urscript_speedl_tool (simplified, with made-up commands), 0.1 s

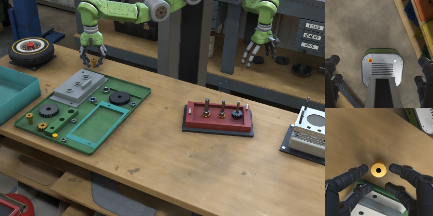R -282 945 1603, -1 100 -1, 100 1 6, 34, tips 18 -25 147, 18 25 146, -18 18 146, -18 -18 146. L 453 953 1667, 0 100 0, -84 0 -54, 126, tips 18 74 147, 18 -74 147, -18 -74 147, -18 74 147. Base. Camera 984, 1 60 80, 100 -2 0

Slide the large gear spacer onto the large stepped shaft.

right: speedl(in_tool([0.000, 0.000, 0.000, 0.00, 0.00, 0.00]), a=5)
right: rq_move(198)
right: set_thumb([0.000, 0.000, 0.000])
right: set_index([0.000, -0.011, 0.000])
right: set_middle([0.000, 0.000, 0.000])
right: set_ring([0.000, 0.000, 0.000])
left: speedl(in_tool([0.000, 0.000, 0.000, 0.00, 0.00, 0.00]), a=5)
left: rq_move(0)
left: set_thumb([0.000, 0.000, 0.000])
left: set_index([0.000, 0.000, 0.000])
left: set_middle([0.000, 0.000, 0.000])
left: set_ring([0.000, 0.000, 0.000])
set_base([0.000, 0.000, 0.00])
